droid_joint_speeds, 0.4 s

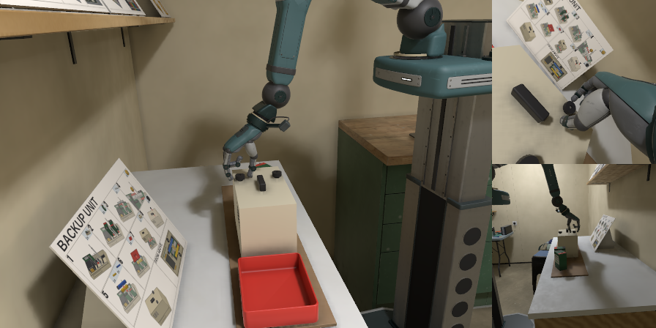R joints 0 55 113 -24 -2, 585 18 185, 0 -2 -100, 100 4 0, 24, tips 15 20 124, 15 73 125, 6 44 75. Torso joints 952. Camera 785 1007 587, -20 -92 -35, -97 23 -5

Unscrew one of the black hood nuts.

[0.00, 0.01, -0.01, 0.00, 0.00, 0.80, 0.000, 0.011, -0.001, 0.001, -0.012, 0.000, 0.000, 0.000, 0.000, 0.000]
